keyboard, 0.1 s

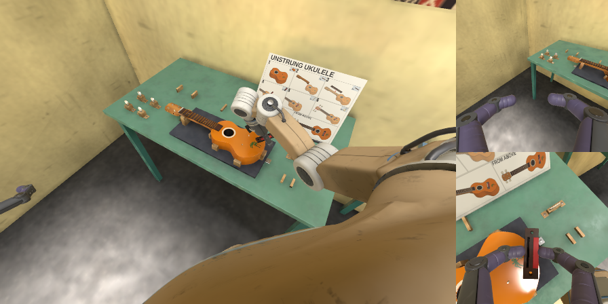R 151 562 472, 43 88 18, 38 0 -92, 18, tips 0 -18 130, 0 16 131. L -500 399 179, -20 48 86, 97 0 22, 47, tips 0 32 130, 0 -31 131. Base. Head -28 54. Camera 686, 0 81 58, 100 0 0

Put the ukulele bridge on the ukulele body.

R> a3 r3 w4 q2 x15 L> s1
